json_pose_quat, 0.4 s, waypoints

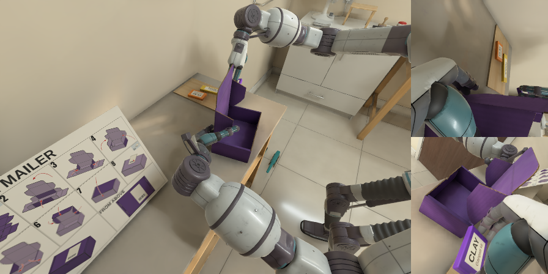R 734 -237 937, 9 -2 -100, 6 100 -1, 77, tips 22 9 154, 30 109 154, 6 104 154. L 719 44 910, -53 -85 1, -67 42 61, 119, tips 22 14 152, 30 -129 154, 6 -130 155. Base. Camera 640 544 1416, 18 -65 -74, -96 -29 2
{"right": {"position": [0.734, -0.237, 0.937], "rotation": [0.043, 0.029, 0.999, -0.007], "gripper": 0.077, "thumb": [0.022, 0.009, 0.154], "index": [0.030, 0.109, 0.154], "middle": [0.006, 0.104, 0.154]}, "left": {"position": [0.719, 0.044, 0.910], "rotation": [0.700, 0.522, -0.472, 0.125], "gripper": 0.119, "thumb": [0.022, 0.014, 0.152], "index": [0.030, -0.129, 0.154], "middle": [0.006, -0.130, 0.155]}, "base": [0.000, 0.000, 0.000]}

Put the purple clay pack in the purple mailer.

{"right": {"position": [0.638, -0.225, 0.937], "rotation": [0.037, 0.064, 0.997, -0.002], "gripper": 0.062, "thumb": [0.023, 0.025, 0.153], "index": [0.029, 0.097, 0.154], "middle": [0.006, 0.101, 0.154]}, "left": {"position": [0.719, 0.043, 0.910]}}
